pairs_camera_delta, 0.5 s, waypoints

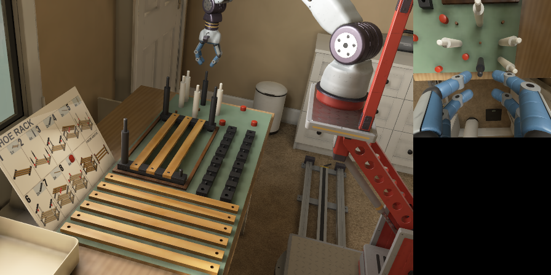R 3 -336 1903, -12 86 49, -96 -22 17, 33, tips 18 -25 146, 18 25 147, -18 24 147, -18 -25 146. Base. Camera 855, 11 -87 -49

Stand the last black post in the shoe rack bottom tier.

position x=+7 y=+11 z=+19 rotation rx=+0.2 ry=+0.1 rz=-0.1 grip=-1 thumb thumb_x=+0 thumb_y=-1 thumb_z=+0 index index_x=+0 index_y=-1 index_z=+0 middle middle_x=+0 middle_y=+0 middle_z=+0 ring ring_x=+0 ring_y=+0 ring_z=+0 | base forward=+0 left=+0 turn_left=+0.0
